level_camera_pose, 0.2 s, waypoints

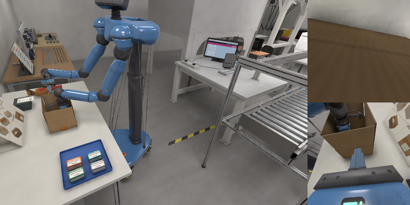R -824 706 1198, 46 47 -75, -85 0 -53, 0. L -662 841 1052, 0 100 0, 53 0 -85, 58. Base. Camera 870, 3 53 85, 100 -6 0
R294676549546547425415500447000 L335710513500600500553500415058 B500500500

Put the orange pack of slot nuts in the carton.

L334701513499600500553500415058
